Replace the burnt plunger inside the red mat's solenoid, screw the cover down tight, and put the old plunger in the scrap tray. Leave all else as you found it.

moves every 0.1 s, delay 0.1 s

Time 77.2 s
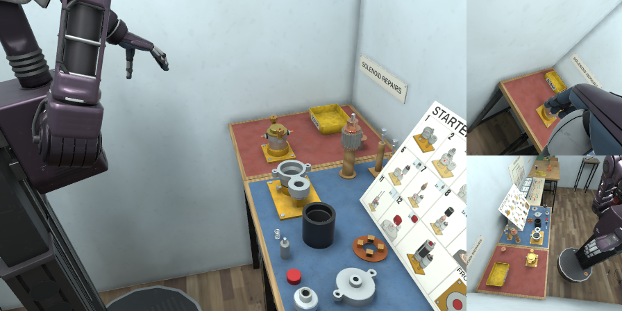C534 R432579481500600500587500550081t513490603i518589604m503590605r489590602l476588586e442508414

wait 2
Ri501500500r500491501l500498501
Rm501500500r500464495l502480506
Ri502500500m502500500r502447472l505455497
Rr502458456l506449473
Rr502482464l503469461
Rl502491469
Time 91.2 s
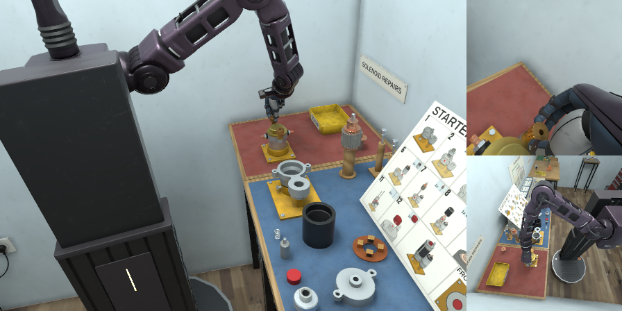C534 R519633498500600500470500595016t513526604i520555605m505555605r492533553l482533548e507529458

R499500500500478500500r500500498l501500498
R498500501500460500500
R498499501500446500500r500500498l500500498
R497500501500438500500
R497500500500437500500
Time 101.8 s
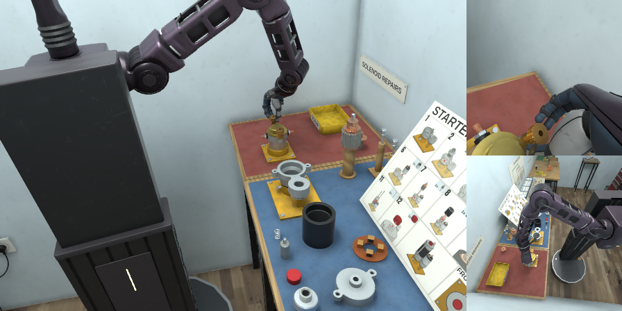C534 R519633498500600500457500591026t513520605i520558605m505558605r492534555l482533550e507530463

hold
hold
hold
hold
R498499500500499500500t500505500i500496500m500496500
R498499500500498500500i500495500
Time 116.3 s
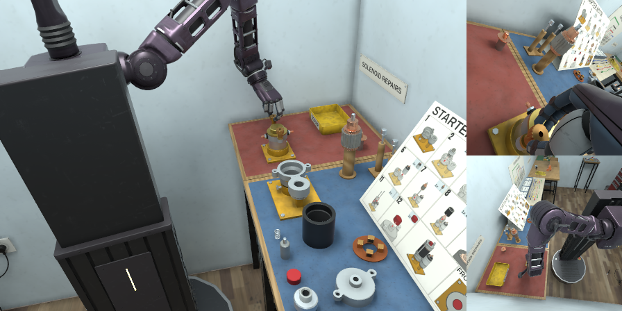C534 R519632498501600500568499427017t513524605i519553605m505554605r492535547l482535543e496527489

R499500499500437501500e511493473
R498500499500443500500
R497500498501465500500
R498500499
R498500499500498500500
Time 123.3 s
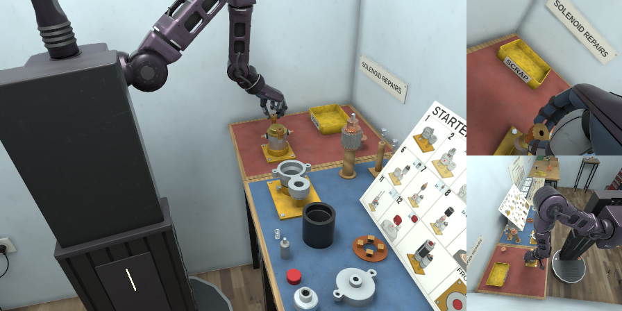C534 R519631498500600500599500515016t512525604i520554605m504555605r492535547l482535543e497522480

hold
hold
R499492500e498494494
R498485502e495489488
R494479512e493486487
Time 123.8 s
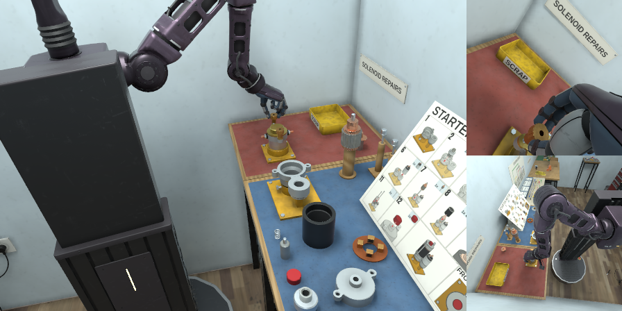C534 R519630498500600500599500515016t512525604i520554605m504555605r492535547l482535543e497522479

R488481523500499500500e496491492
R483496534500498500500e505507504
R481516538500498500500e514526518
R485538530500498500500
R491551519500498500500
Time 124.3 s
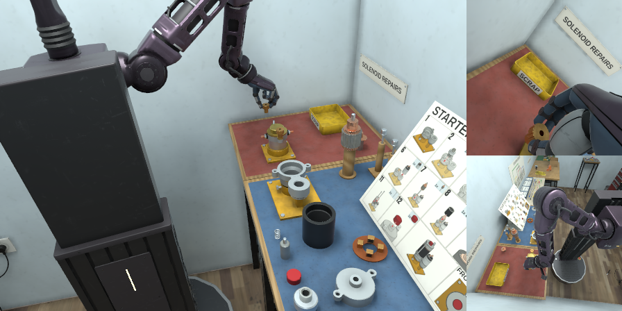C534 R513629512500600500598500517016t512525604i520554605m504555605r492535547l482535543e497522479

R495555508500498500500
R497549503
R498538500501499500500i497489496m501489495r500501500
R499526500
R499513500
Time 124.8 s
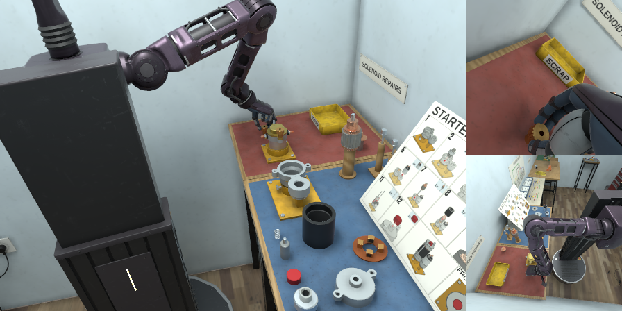C534 R511652515500600499598500520017t512525604i520554605m505555605r492536547l482535542e509549485

hold
hold
hold
Rt501512496i499494498m500494498
Rt501500500i500499500m500499500
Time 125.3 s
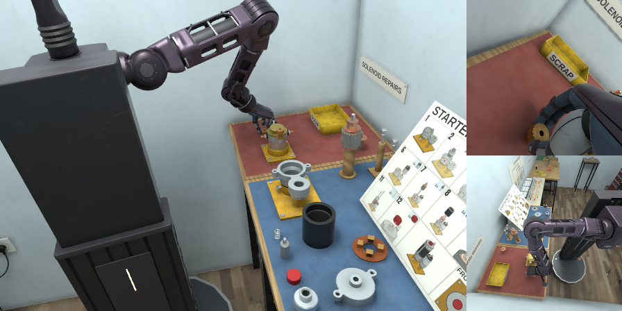C534 R511654515500600500598500520017t512525604i519554605m506555605r492536547l482535542e510553484

Rt500498500i500502500m500502500
Rt500497500i500504500m500504500
Rt500493500i500508500m500507500r500500501l500499501
Ri500507500m500506500r500499504l500498504
Rt500496500i500503500m500502500r500499503l500499503
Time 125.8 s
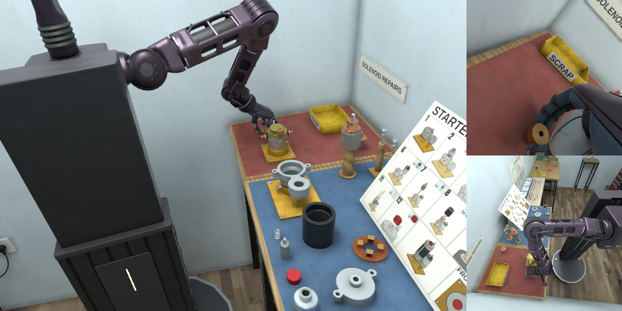C534 R511654515500600500598500520029t512519605i519561605m506561605r492536548l482535543e510553484

Rr500499505l501498503
R499491500r500499504l501499504
R499477500r500499504
R499460497r500500502
R500445493i501499500r500500501
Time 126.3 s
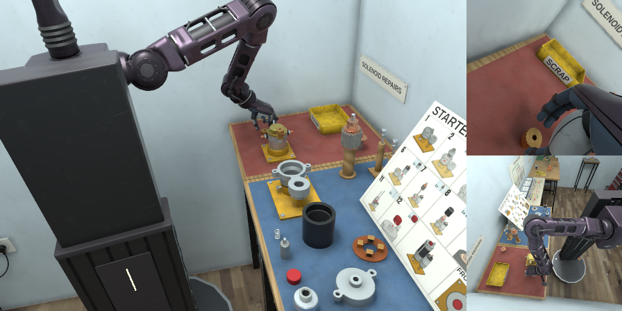C534 R511648515500600500598500520033t512516605i519562605m506562605r492534554l482532549e509549484

R504441481500513500500r500500501l500500501e470434490
R510446465500536500500e469444488
R514463451499555500500
R517481440499564500500
R518498437499565501500
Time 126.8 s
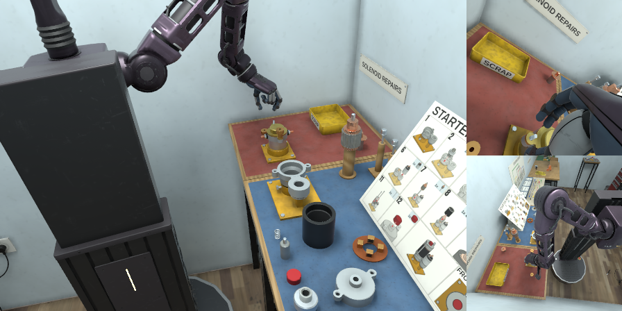C534 R515625500500600500595500470032t512516605i520561605m506562605r492534556l482532550e496521480

R519509436500566500500
R514512451499565500500
R506509473499565500500
R500505493499565500500
R498504500499565500500
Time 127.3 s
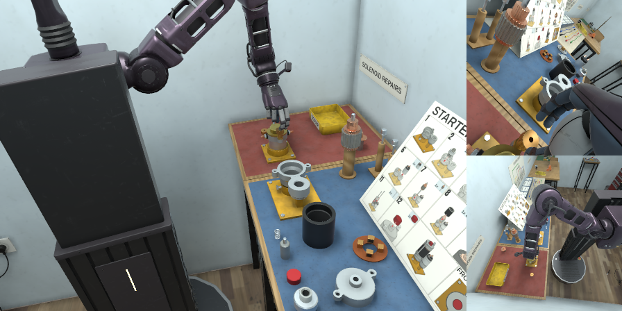C534 R522628478500600501515501401032t512516605i520561605m506562605r492534556l482532550e501524474

R498504501500565501500
R498504500500564501500
R498504500500564500500
R498504500500564500500
R499503500500563500500
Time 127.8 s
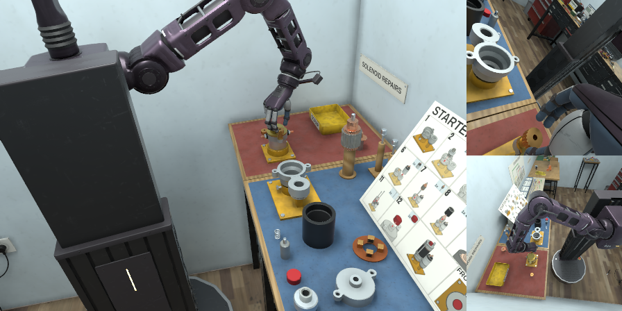C534 R522630478500600500418500443032t512516605i520561605m506562605r492534556l482532550e508533469

R499503500501563500500
R498502500501564500500
R498502501501564500500
R498502501500564500500
R499503501500564500500
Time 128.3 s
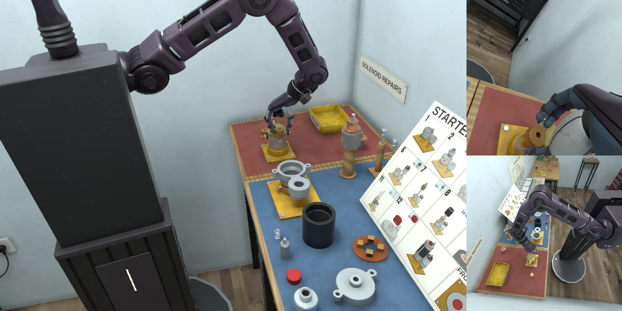C534 R522631478500600500411500546032t512516605i520561605m506562605r492534556l482532550e509533459

R499503501501565500500
R500502501501564500500
R499502500500552500500
R498501499500527500500
hold
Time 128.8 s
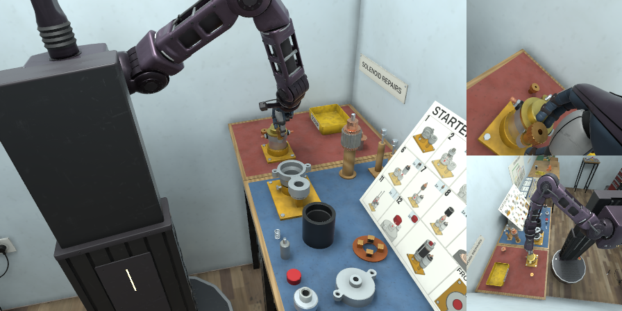C534 R522633478500600500490500600032t512516605i520561605m506562605r492534556l482532550e506529441

hold
hold
hold
hold
Rt500506500i500496500m500495500
R499499501499499500500
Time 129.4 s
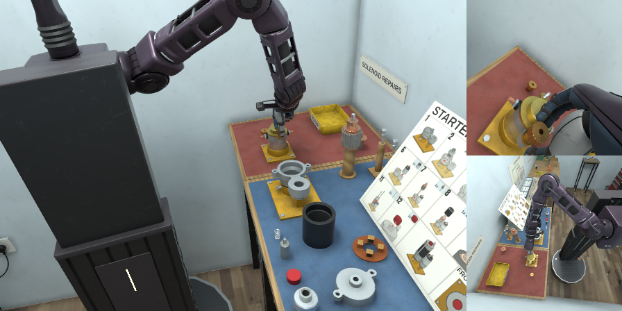C534 R522633478500600501492499600032t512516605i520561605m506562605r492534556l482532550e505529438

Rt500505500i500496500m500495500
R498500501500498500500t500505500i500496500m500494500
Rt500504500i500495500m499500500
R499500500500498500500t500500499i500498500
Rt501510497i499496499m500494497r500500499l500501499
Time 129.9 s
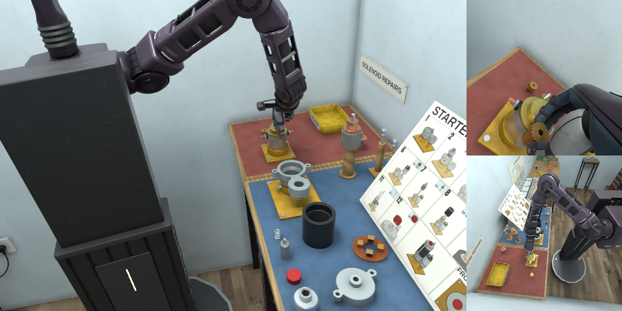C534 R522633478500600500490500599020t512523605i521556605m506556606r492534556l482532550e506529439

R499500500500497500500t502518494i498492497m500489496r500500497l501500498
R498499500500490500500t501512497i499494498m500492498l501500498
R498499501500480500500t502514496i499492498m500492498l501500498
R498499502500463499500t502516495i499490498m500491497r500500498l500500498
R498499501500447499500t502519493i498489497m500490496r500500498l500500498
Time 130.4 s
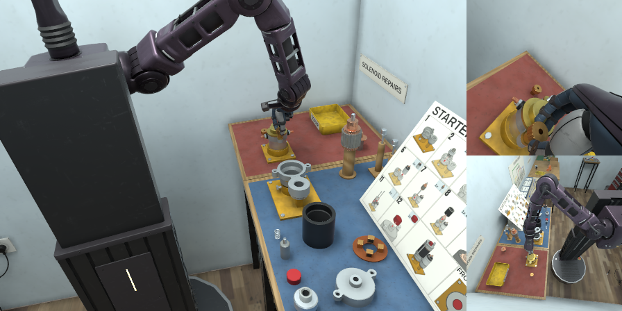C534 R522633478500600500476500597018t513525604i520556605m505555605r492534553l483533548e506529443

R497500500499438500500t500520493r500500498l500500498
R497500500499436500500r500500498l500500498
R497499500499436500500t500522491i498489496m499490495r500500498
R497499499500436500500t501525490i498488496m499489495r500500498l500501498
R498500499500437500500t501526489r500501498
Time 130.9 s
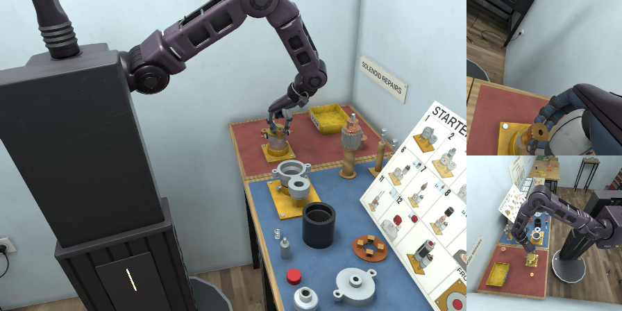C534 R522633478500600500405500533017t514525604i520555605m505554605r492534550l482533545e510534460

R498499499500437500500i499488496
R498499499499437500500l500501499
R498499499499436500500
R498499498500436500500r499501499
R498499498501436500500e492490510
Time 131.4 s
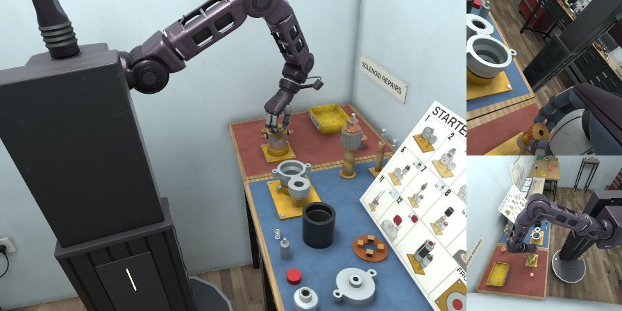C534 R522633478500600500427499431016t513525604i520554605m504553605r492535548l482534543e509535471

R499499498501436500500
R499499498500436500500
R499499498500436499500
R500499498500435499500
R500499498500436500500e488485505
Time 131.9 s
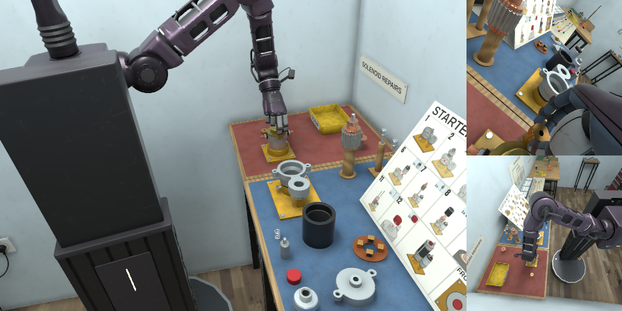C534 R522633478500600499527499404016t512524604i520553605m504553605r491535547l482535543e503529476

R500499498500436501500
R500499499500436501500
R499499499501440501500
R498499499501461500500
R498499499501482500500
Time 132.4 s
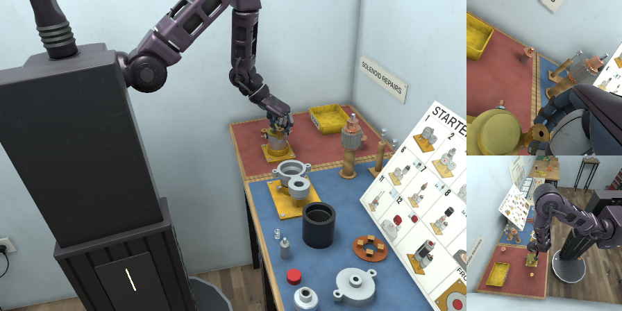C534 R522633478500600499597500478016t512524604i520553605m504553605r491535547l482535543e501524474

R499499499500497500500
hold
hold
R499499499500503500500t500514495i499495498m501495498
R499499499500509500500t500501500i500499500m500499500
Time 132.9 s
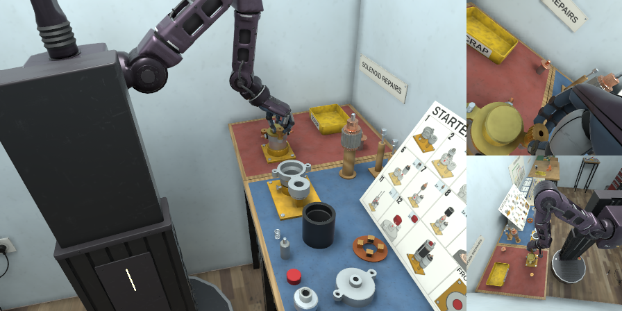C534 R522633478500600500600500494016t512524604i520553605m504553605r491535547l482535543e502524471

R500499499500528500500t500498500i500502500m500502500
R499499499500549501500t500497500i500504500m499504500
R498500500501560500500
R498500501501563500500i500501500
R498500500501565500500
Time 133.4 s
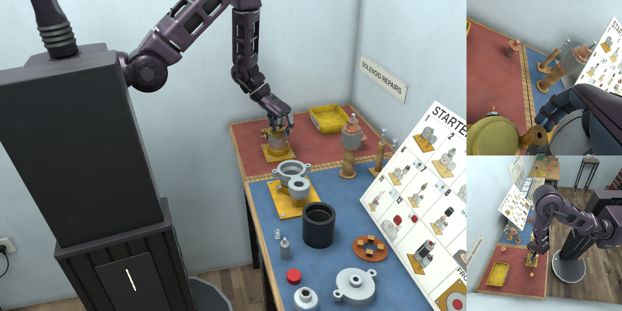C534 R522633478500600499582499443025t512519604i521557605m504556605r491535547l482535543e499524478

R497500499501566501500
R497500499501566501500
R497500500501566501500r500500501l500500501
R497500500500565501500i500501500m501500500r500500503l500500502
R497500500500565500500m501501500r500499503l500499502
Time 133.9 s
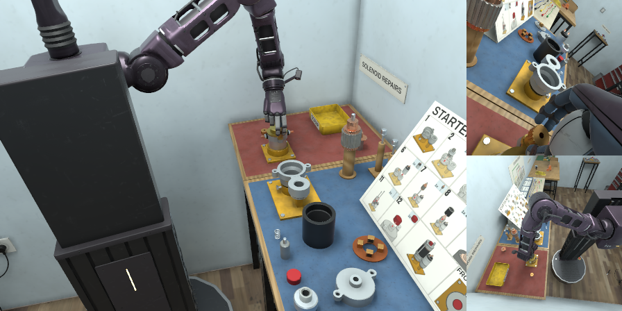C534 R522633478500600500485500401025t512520604i520556605m503557605r491535547l482535543e505531476

R498500500500565500500m501501500r501497503l501498505
R498499500500565500500i499501500m501501500r500499505
R498499501501565500500l500500503
R498500501501565500500t501501500l500500502
R499500501500566500500r500500502
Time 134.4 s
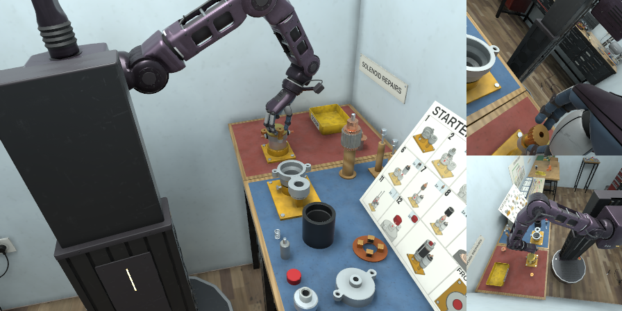C534 R522633478500600500405500469026t512520604i520558605m505558605r492534554l482533549e509536469

R499499501500566500500e501494472
R499499501501565500500
R498499500501564500500
R499499500501565500500
R499499501500563500500
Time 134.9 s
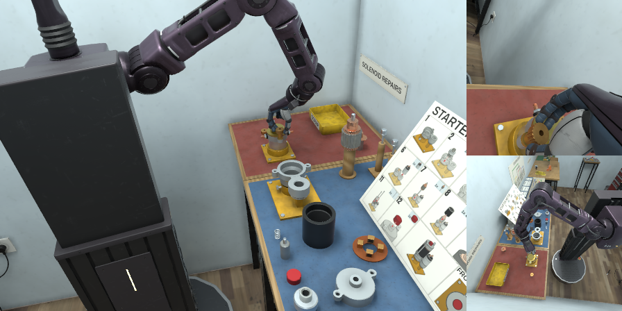C534 R522633478500600500431500573025t513521604i520558605m505558605r492534556l482533550e509531455

R499499500500545500500
R498499499500521500500
hold
Ri500500501
hold
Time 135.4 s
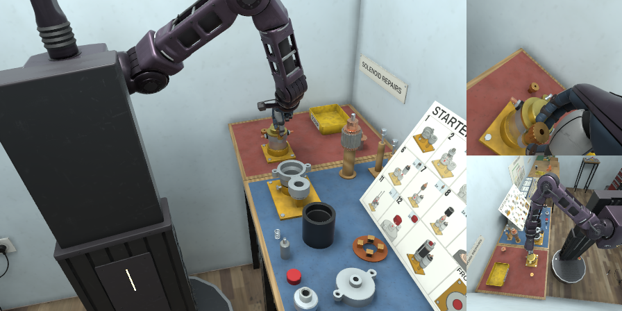C534 R522633478500600500488500599025t513521604i520558605m505559605r492534556l482533550e506528441

hold
hold
R499499502
hold
hold
R498500501
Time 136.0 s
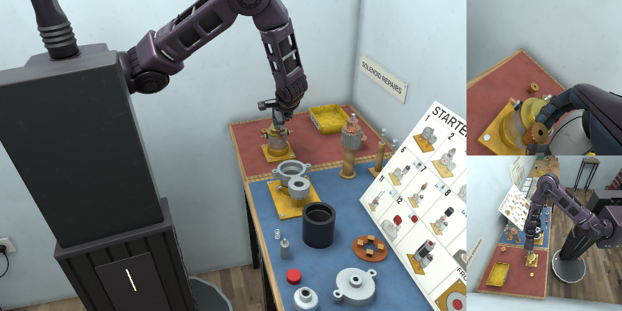C534 R522633478500600500487500599025t513521604i520558606m505559605r492534556l482533550e506528441

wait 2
Rt500504500i500494499m500495500
R499500500500499500500
R499500500500497500500t500504500i500494500m500495500
R499500500500492500500t500501500i500499500m500499500
R499500501500472499500t500509497i499495498m500496498r500500499l500500499
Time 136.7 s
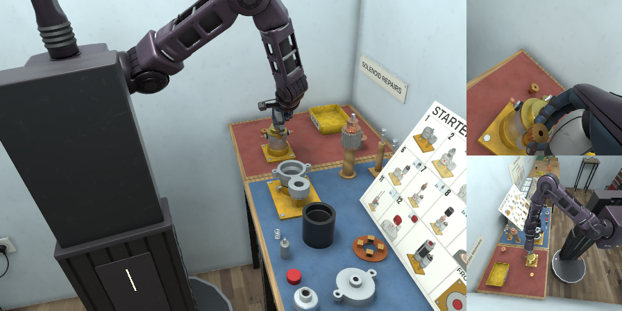C534 R522633478500600500485500599020t513523605i520555606m505555606r492534556l482533550e506528442

R498500501500451499500t501518494i499491496m500492496r500500497l501500498
R498500501499438500500t502523492i498488496m500489495
R498499501499434500500r500500497l501500498
R498499501499435500500l501500498
R498500500500434500500t501522492r500500498
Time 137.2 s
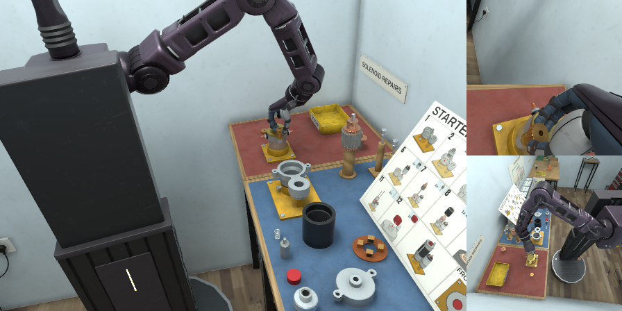C534 R522633478500600500420500560017t514524604i520554605m506554604r492533553l483533548e509532457

R498500500500434500500r500500498l500500498
R498500500500435500500
R498499500499435500500r500500498l500500498
R498499500499434500500
R498500500500435499500
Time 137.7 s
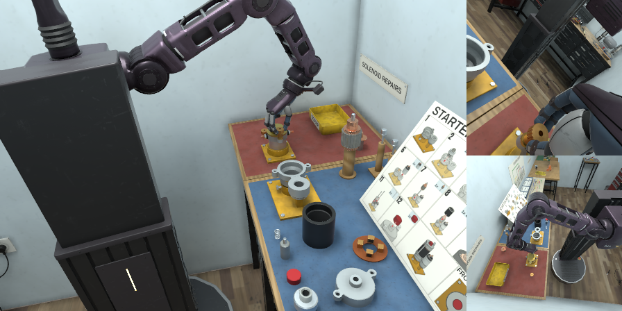C534 R522633478500600500411500454017t514524604i519554605m506554604r492533550l482533545e509536469

R499500499501435500500
R499499499500435500500r500501499l500501499
R499499500500435500500
R499499500500435499500
R500499500500434500500e484483512
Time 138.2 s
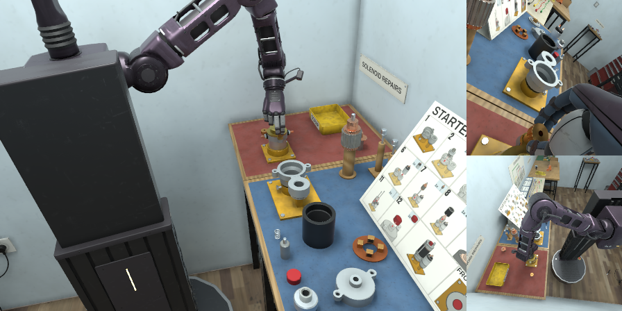C534 R522633478500600500501500400017t513524604i519553605m506554604r492534548l482533543e504530477

R500499500500436500500r500501499l500501500
R499499500500438500500e498491490
R499500500500438500500
R499500500501439500500
R498499500501456500500t501522491i499489496r499501499
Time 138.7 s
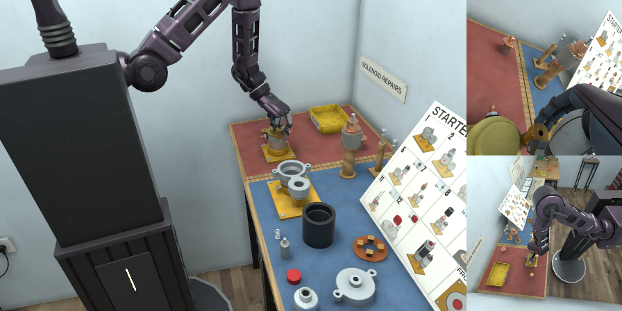C534 R522633478500600499590500455017t513524604i519554605m506554605r492535547l482535543e500524476

hold
R499500501500496499500
hold
hold
R499500500500502500500t500513496i499493498m499493498
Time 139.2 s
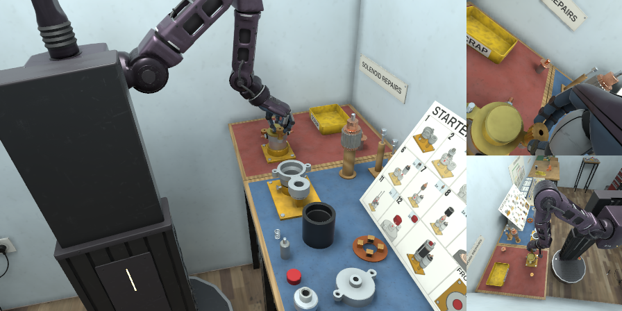C534 R522633478500600500600500493017t513525604i520554605m506555605r491536547l482535543e501523471

R499500500500508500500t500502500i500499500m500499500
R500499500500527500500t500498500i500502500m500502500
R500499500500547500500t501497500i500503500m500503500
R500500501500560500500e495505521
R499500501500562500500m500501500
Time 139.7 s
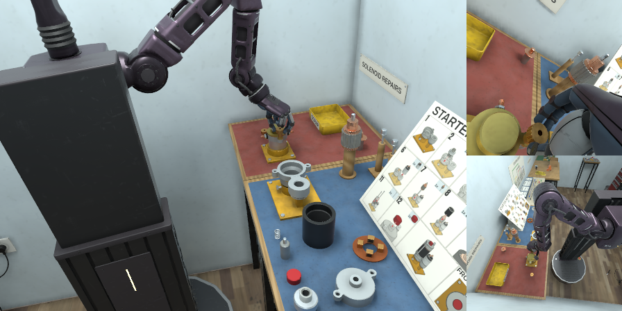C534 R522633478500600500592500461022t512521604i521556605m505556605r491536547l482535543e500523475

R499500501500563500500
R498499499500565500500r500499501l500500501
R497500499500566501500
R497500499500565501500r500500503
R498500500500566501500l500500501
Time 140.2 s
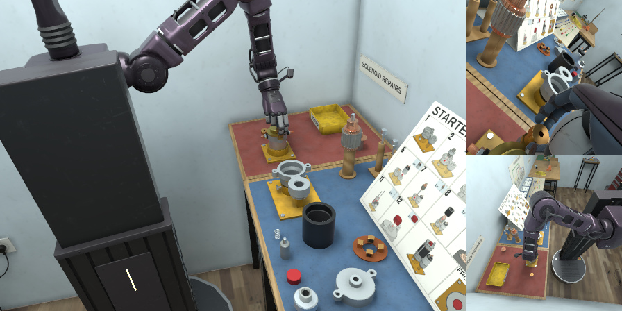C534 R522633478500600500508500400024t513521604i521557605m505557605r491535548l482535544e503529477

R498500500500565500500r500500502l500500501
R498500500500565500500l500500501
R497500500500565500500t499500500i499501500m500501500r500499502l500500501
R498499500501565500500r500499502l500500501
R498499501501565500500r500500502l500500501
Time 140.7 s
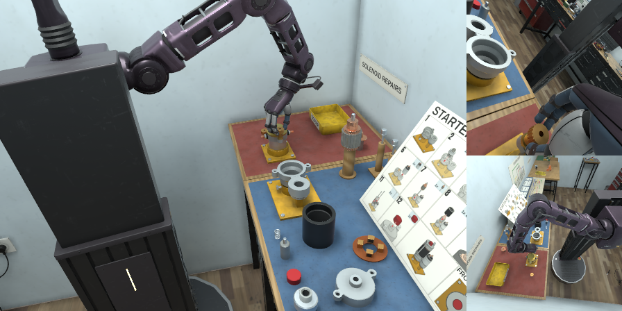C534 R522633478500600500414500449024t513521604i521558605m505558605r491535551l481535545e509536470

R499499501501566500500l500500501
R499500501500565500500r500500501
R499500501500565500500e498490469
R498499501500565500500r500500501l501500501
R499499500501565500500r500500502
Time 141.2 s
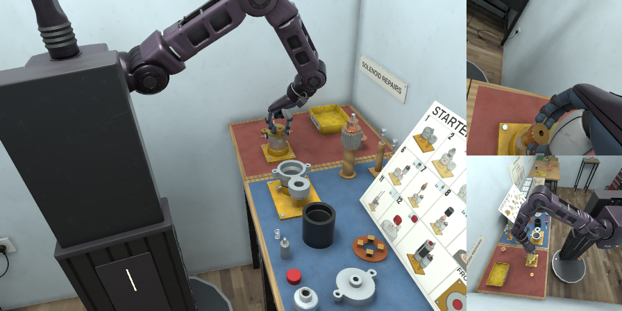C534 R522633478500600500417500556025t513521604i520558605m505558605r491534553l481535546e509533458

R499499500501564499500l501498503
R499499500500544500500
R498499500500520500500
R499500501500504500500
hold
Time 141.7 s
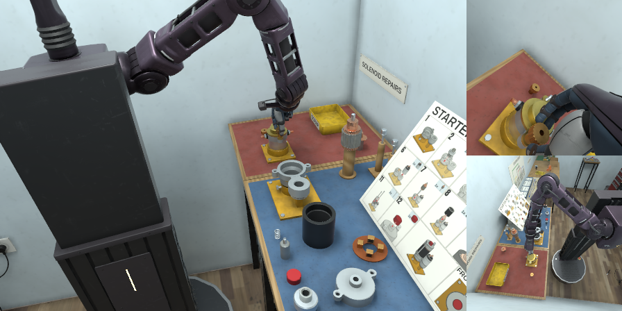C534 R522633478500600500487500599025t512521604i520558605m505558605r491534555l482533549e506528441

Rr500500501
R499499500t500504500i500495500m500495500
hold
R499499501500498500500i500495500m500495500
R499500501500497500500i500498499m500499499
